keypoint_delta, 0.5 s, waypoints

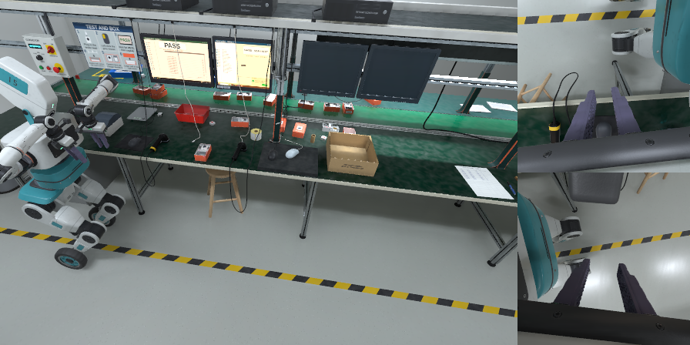R -928 884 1134, 13 97 21, 89 -3 -45, 48. L -902 922 1324, 0 98 21, -100 -2 6, 28. Base. Camera 1838, 2 64 77, 100 -3 0

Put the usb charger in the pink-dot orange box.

R500500501500500499500500499 L531514582442494458482509398 B500500500
